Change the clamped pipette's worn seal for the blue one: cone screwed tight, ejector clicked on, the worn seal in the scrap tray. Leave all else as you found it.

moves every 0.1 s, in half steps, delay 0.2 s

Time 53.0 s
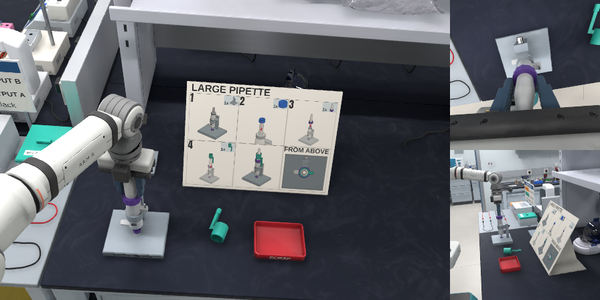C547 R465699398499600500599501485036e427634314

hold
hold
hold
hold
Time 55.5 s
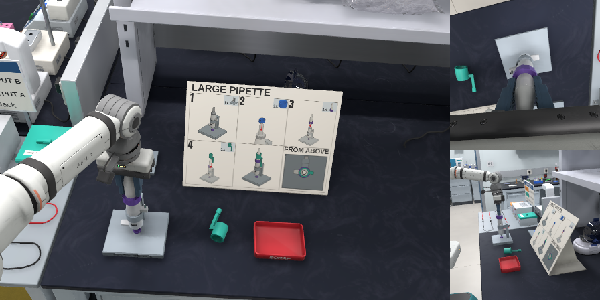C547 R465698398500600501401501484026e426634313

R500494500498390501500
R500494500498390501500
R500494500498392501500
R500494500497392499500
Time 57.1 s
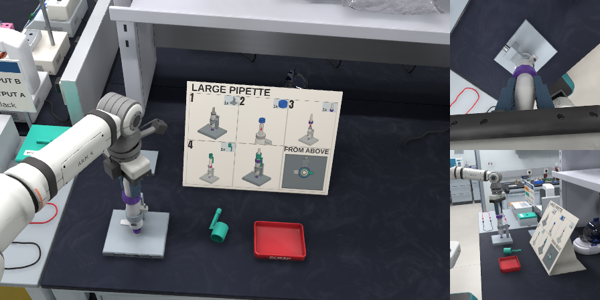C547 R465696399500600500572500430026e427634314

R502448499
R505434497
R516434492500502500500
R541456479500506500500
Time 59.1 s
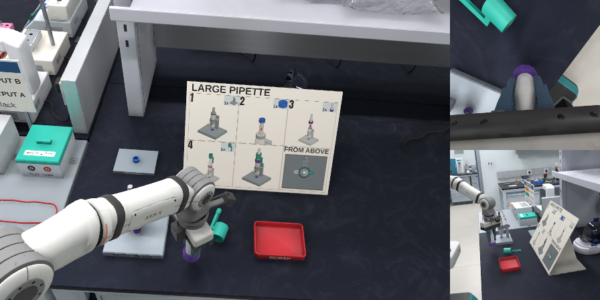C547 R501732381500600500553500415026e442639317

R500524500
R500516500
R500510500
hold
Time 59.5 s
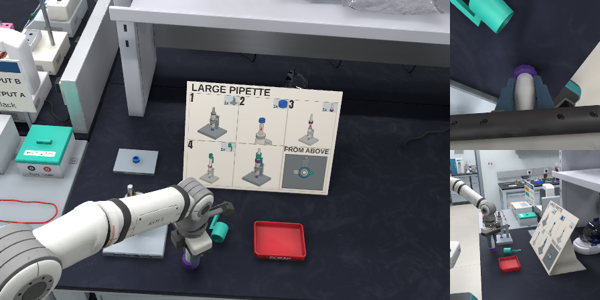C547 R501738381500600500552500415026e444640319

hold
R500500500
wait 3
R500500500500500500518
hold
hold
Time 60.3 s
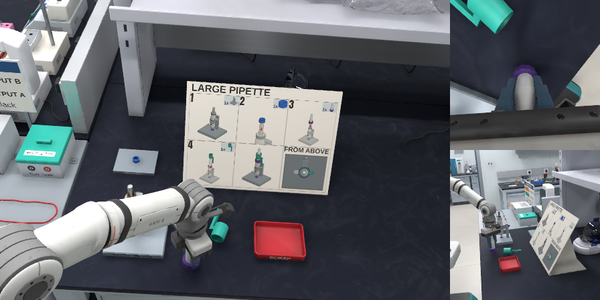C547 R501738381500600500552500415026e444640319

hold
hold
hold
R500488500
R500464500
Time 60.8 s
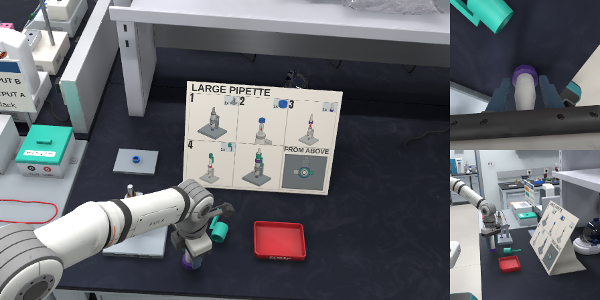C547 R501738381500600500552500415044e444640319

R499436498
R500414500
R498402501502500499500
R493398504504498495500
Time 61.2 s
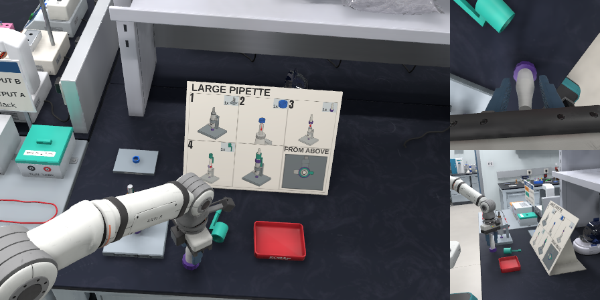C547 R501729381500600500552500415044e441638316

R480402510510496488500
R465412523518494475500
R452420529527492466500
R444424531532492461500
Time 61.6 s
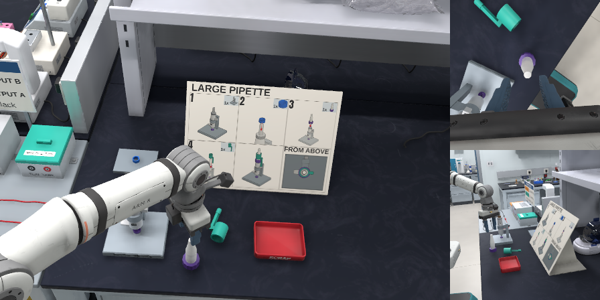C547 R497705383510599508554502416044e432634308

R441430535533492458500
R433446539532490457500
R426464540531490459500
R425486539527492461500
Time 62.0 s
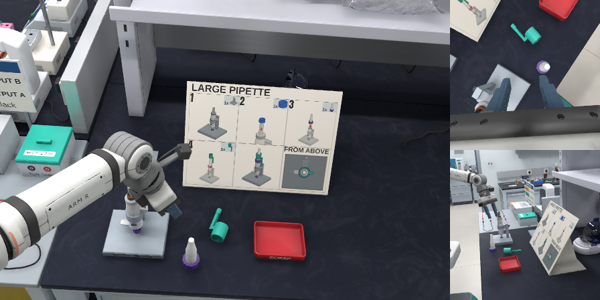C547 R484691391538587532560503420044e417630291

R431498536523494466500
R441502530518496475500
R460500518513496482500
R482502509
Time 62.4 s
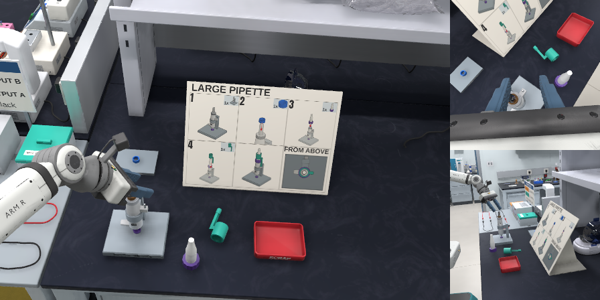C547 R470689398555570547564501424044e414630282

hold
hold
hold
R500520500500500500490
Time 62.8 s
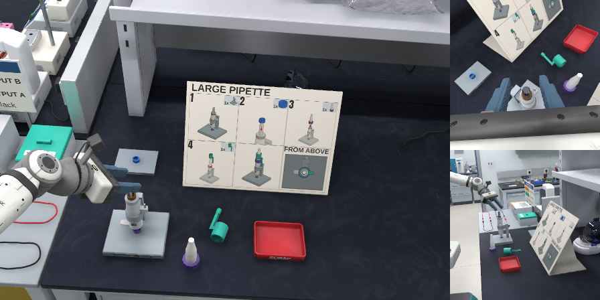C547 R466689400558564550565500424044e414630282

R501540502500500500485
R501548502
R502546499500500500494
R501536497
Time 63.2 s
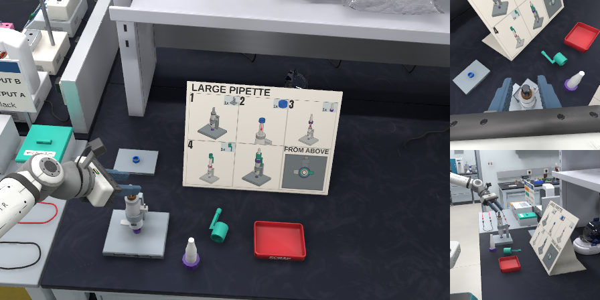C547 R466696400558564550565500424029e414630284

R500522500
R500512500
hold
hold
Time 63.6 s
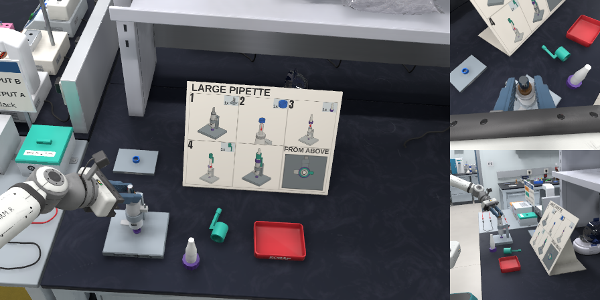C547 R467701400558564550565500424028e414630286

R500502500500500500472
hold
hold
hold
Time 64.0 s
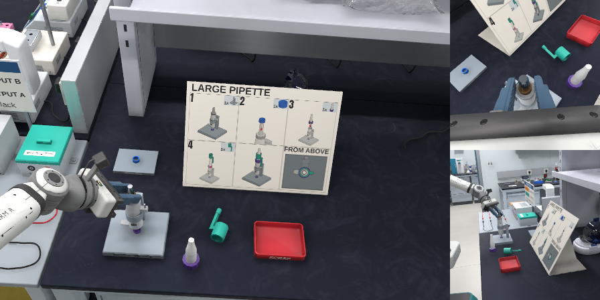C547 R467701400558564550565500424024e414630285

hold
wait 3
R500492500
R500478500
R500458500
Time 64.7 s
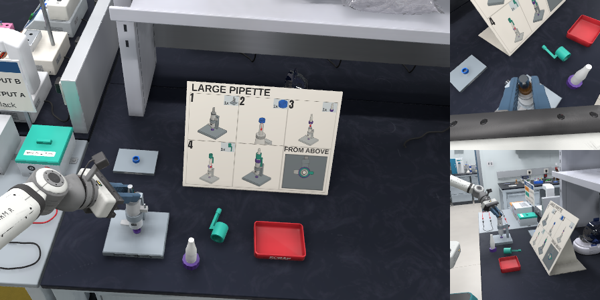C547 R466700400558564550565500424019e414630285

R503446501
R514440502501504502500
R531442500501506502500
R561466500498510501500
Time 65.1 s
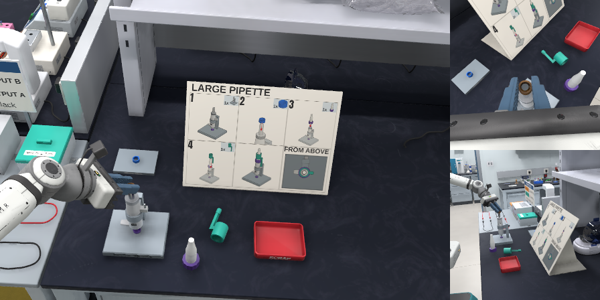C547 R468690400558564550565500424019e414630283

R585492499498514501500
R598508501499516503500
R598512499499516503500
R598518499498514501500
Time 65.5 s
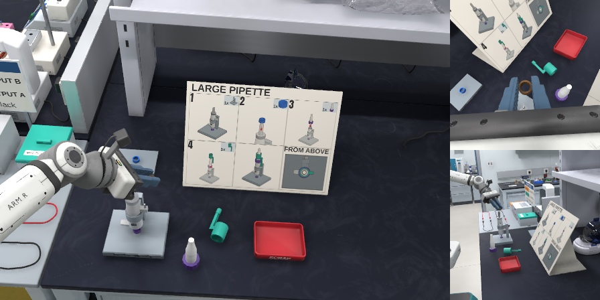C547 R487687400561566543556501417019e415630289

R601526500500512500500
R599530500500512500500
R599530500500512500500
R599532500500512500500
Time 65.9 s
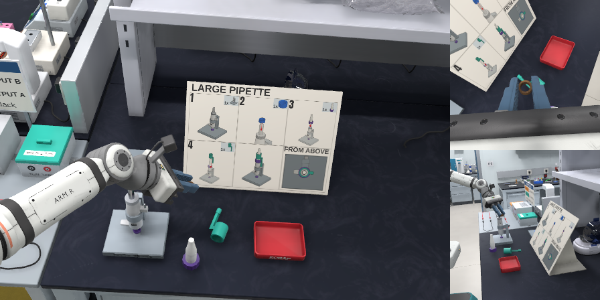C547 R506692400564567537549501413019e422631300

R599532500500510500500
R599530500499510498500
R599530500499510498500
R598532501500510500500
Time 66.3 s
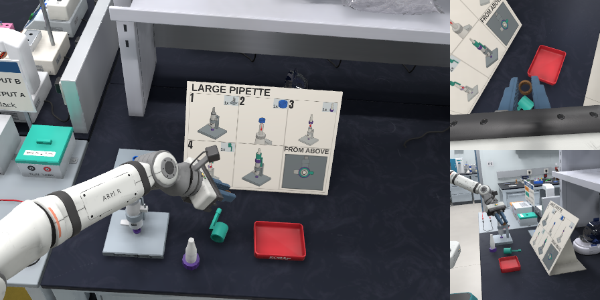C547 R527698400566568532542501409019e433634311

R598532501500510500500
R599532500500512500500
R595534501500512500500
R572548501499510498500
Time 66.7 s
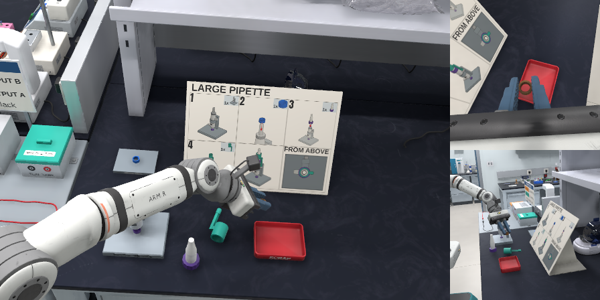C547 R551706400568568525534501406019e446641320

R547562500499510498500
R522572500499510498500
R508576498500508500500
R499564498502506499500
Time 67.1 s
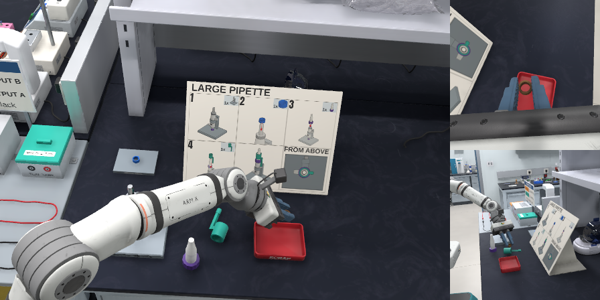C547 R560718400570568520527500404019e456648327

R499548498500504500500
R498524501500502500500
hold
R499500498
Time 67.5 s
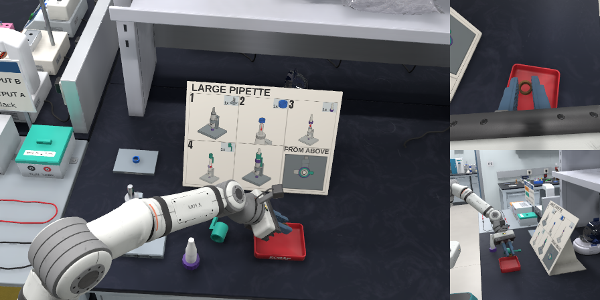C547 R560729400571568518524500403019e458650330

R499500498
R500504500
R500520500
R501538497
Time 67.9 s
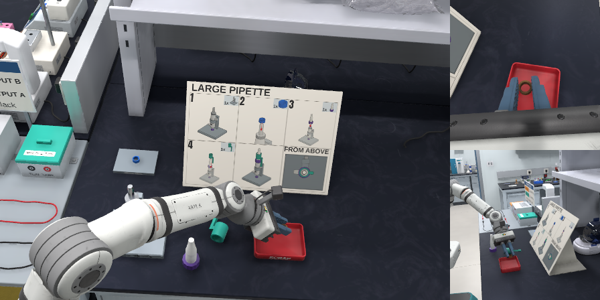C547 R560729399571568518524500403019e458650330

R502546495
R502544495
R501536497
R502524499500500500519
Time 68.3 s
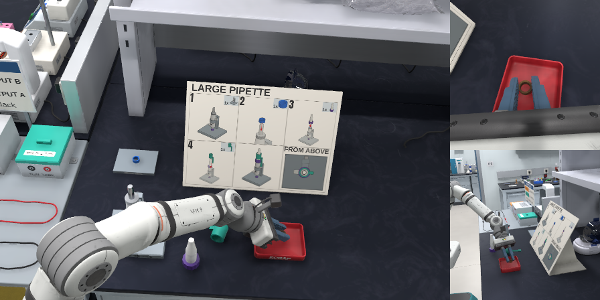C547 R560738399571568518524500403019e460653332

hold
hold
R500500500
hold
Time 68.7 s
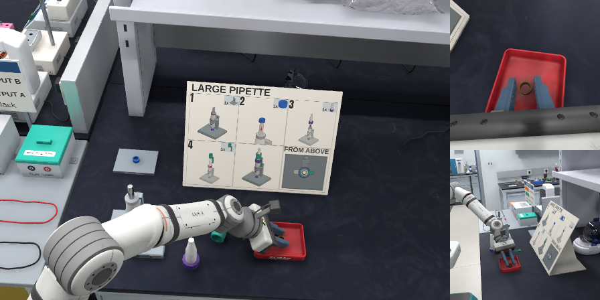C547 R561741399571568518524500403035e461654333

hold
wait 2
R500472500
R498444501
R489424506500498500500
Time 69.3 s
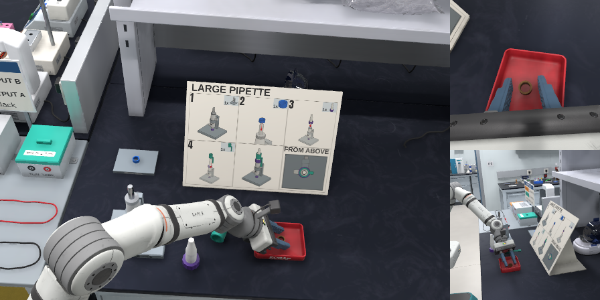C547 R561741399571568518524500403038e461653332

R478422514500496500500
R453436531500490500500
R428454548500486500503
R416466559499484503500
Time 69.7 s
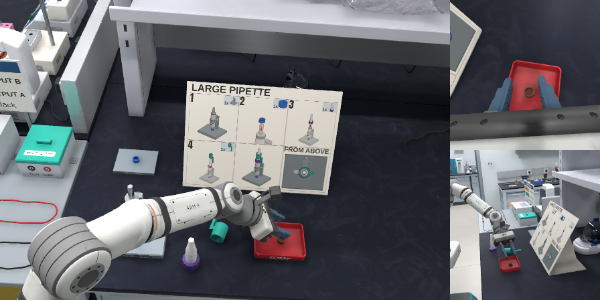C547 R557725401571568520526500404038e454648329

R412470561499484503505
R411470559500482500500
R411470559502482499507
R411470559501482502500
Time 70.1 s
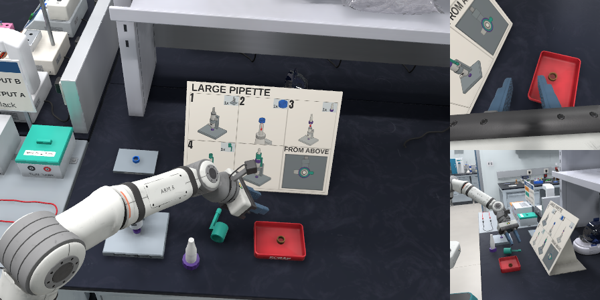C547 R539718413567569528538500407038e445644328

R412470561501482502504
R410470562500482500500
R410470560502482499500
R411474559502482499500
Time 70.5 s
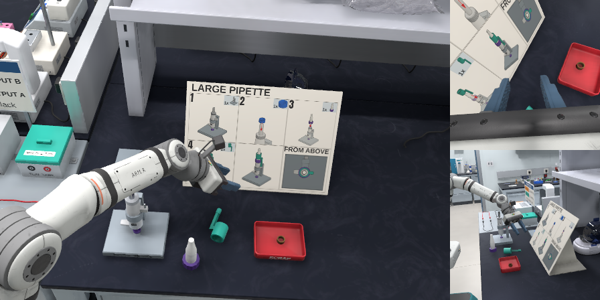C547 R520711427563568537550501413047e437642329

R412484557502484499503
R411500555502484499500
R410516553502484499500
R412526552502484499500
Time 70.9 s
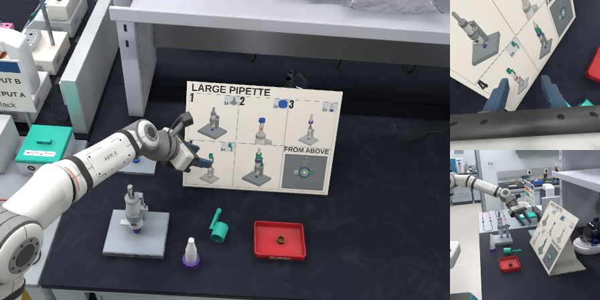C547 R498707441558567546562501421050e431641331

R412530552502484499503
R413530549502486499500
R413532545501486497500
R413540541501484497500
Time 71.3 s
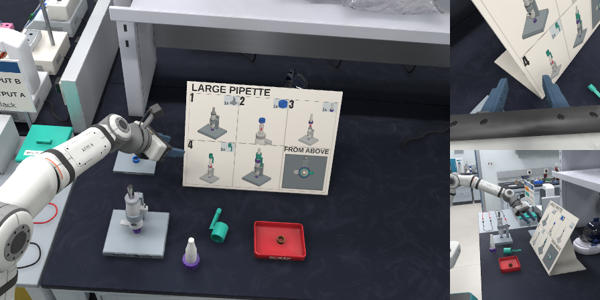C547 R479713452553566553570501428053e426643336

R416546534502486499500
R431552527502488499500
R446554521502490499503
R468548512502494499500
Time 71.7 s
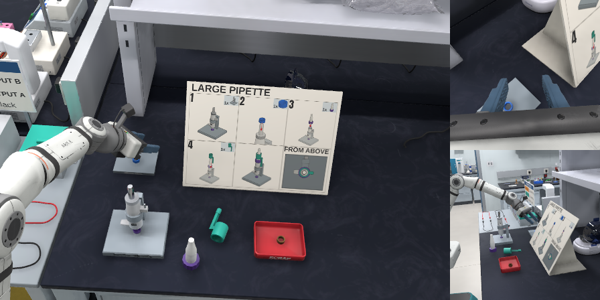C547 R461723460549565558577500436053e422646342

R484540504
R496522500
hold
hold
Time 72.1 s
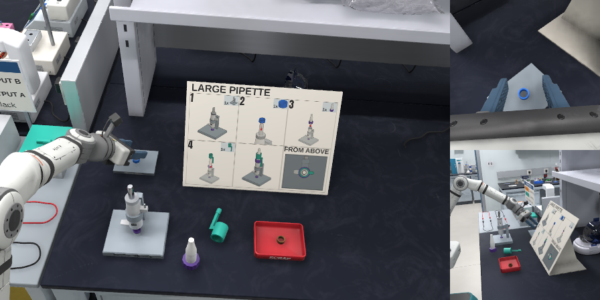C547 R457731461548564560578500438053e420649345

hold
hold
hold
R497522504500500500481
R496542509500500500477
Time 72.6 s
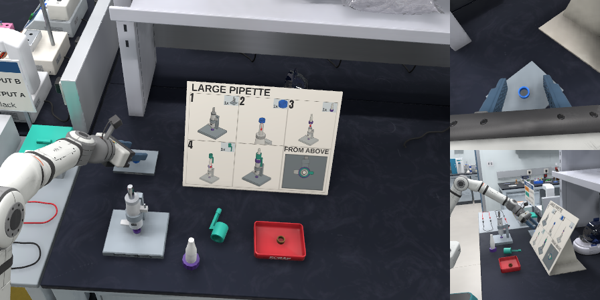C547 R457731461548564560578500438056e420648345

R497544508
R498530501
R499514498
hold
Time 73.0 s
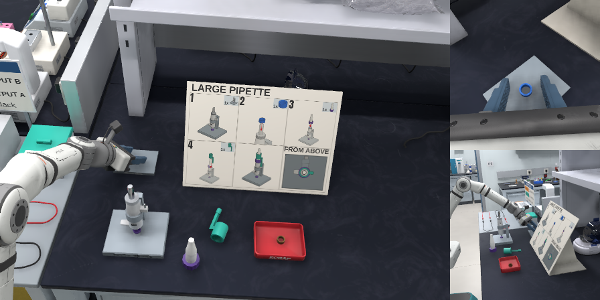C547 R456739463548564560578500438039e420652349

R500502500
R500502500500500500467
hold
hold
hold
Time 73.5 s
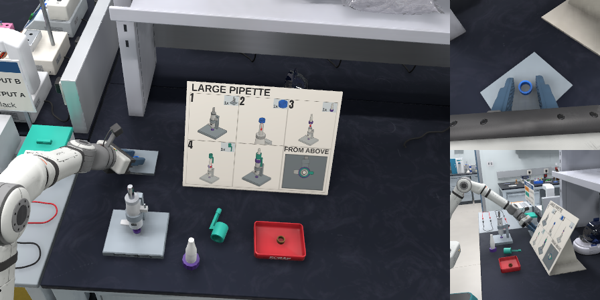C547 R456740463548564560578500438027e420652350

hold
hold
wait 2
R500478500
R500450500
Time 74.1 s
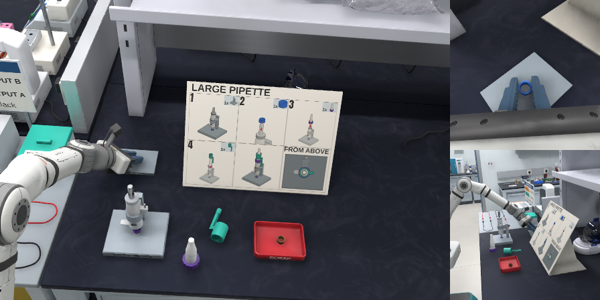C547 R456740463548564560578500438019e420652350

R499424498
R501414497
R500414487
R501420470500502500500
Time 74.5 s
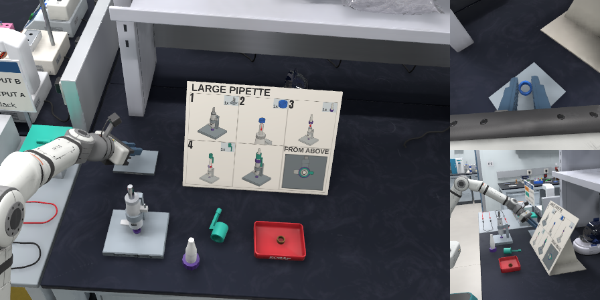C547 R456726462548564560578500438019e420647344

R501428450500506500500
R502436434500506500500
R501440423500508500500
R502440420498508501500
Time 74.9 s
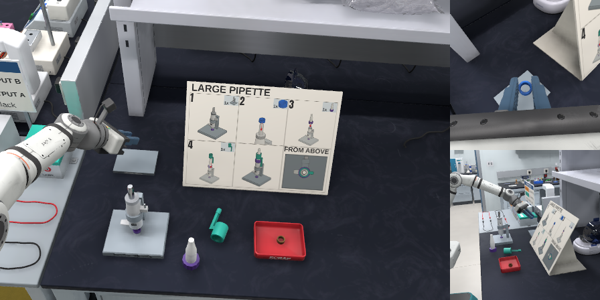C547 R456709450550564559576501435019e419640331

R505442419498508501500
R510444418498508501500
R513444417500508500500
R518446417499508498500
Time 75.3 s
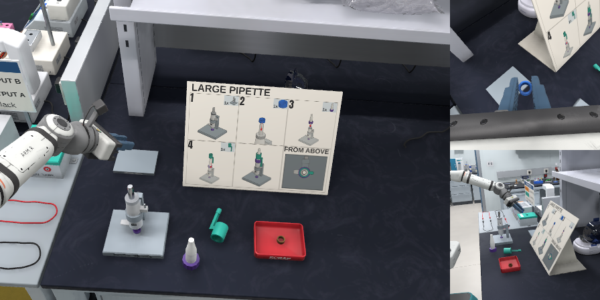C547 R457696433552564556572501431019e417633313

R521446415500508500500
R521450415498508501500
R522462417498508501500
R526478419500508500500
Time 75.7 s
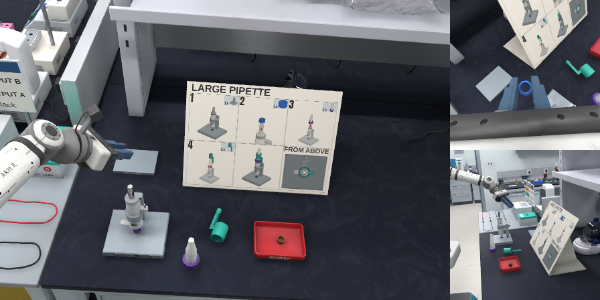C547 R461686416555564553569501428019e416630295

R523500432499506498500
R518518448499504498500
R512528471
R507526487500502500500
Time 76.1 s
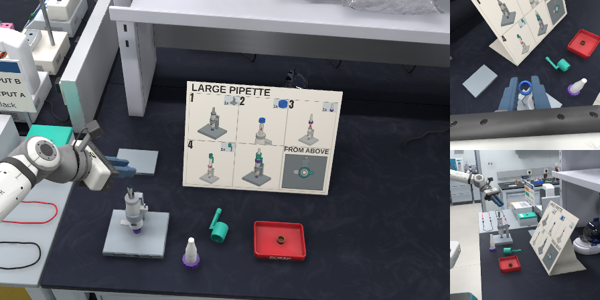C547 R466685402558564551566500425019e414630282

R503516496
hold
hold
hold
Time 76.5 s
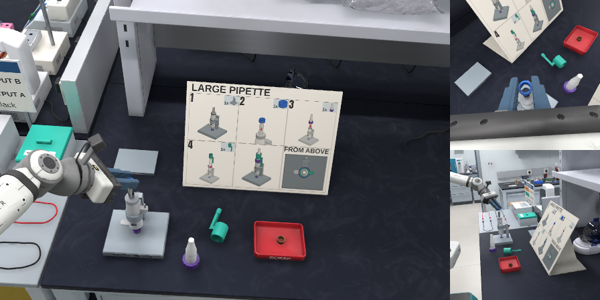C547 R467689400558564550565500424019e414630282

R500506500
R500512500
R501514502
R500516500
R500522500
